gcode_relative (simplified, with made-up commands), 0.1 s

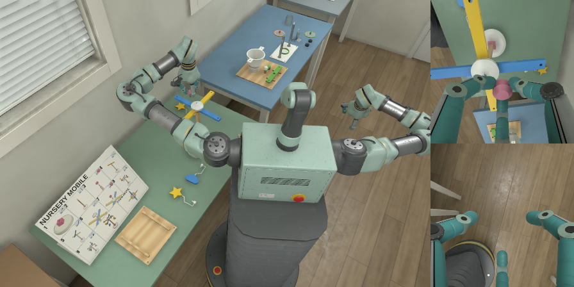R 449 -406 279, 38 -18 -91, -66 -74 -13, 77, tips 0 -46 146, 40 23 146, -41 24 147. L 442 358 398, 6 2 -100, 11 99 2, 22, tips 0 19 146, 16 -9 146, -17 -10 146. Base. Camera -543 187 1298, 61 4 -79, 6 -100 0

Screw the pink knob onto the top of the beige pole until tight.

T1 G91 G1 X0.0 Y0.0 Z0.0 A0.0 B0.0 C0.0 S77.5
T2 G91 G1 X-2.2 Y-5.7 Z-5.4 A-0.3 B0.9 C0.8 S7.2
